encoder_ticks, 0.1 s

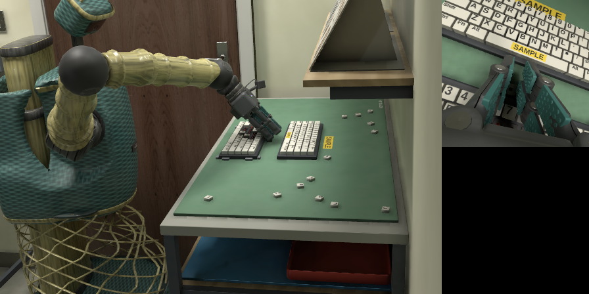R joints 146 50 47 128 -101 -60 77, 694 -209 42, 64 0 -77, 0 -100 0, 15. Torso joints 359. Base. Camera 804 -1936 600, -14 93 -33, 99 13 -7
3712,2614,2581,3503,898,1371,2926,15,359,0,0,2048

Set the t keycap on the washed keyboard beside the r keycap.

3718,2614,2583,3501,907,1368,2921,10,359,0,0,2048
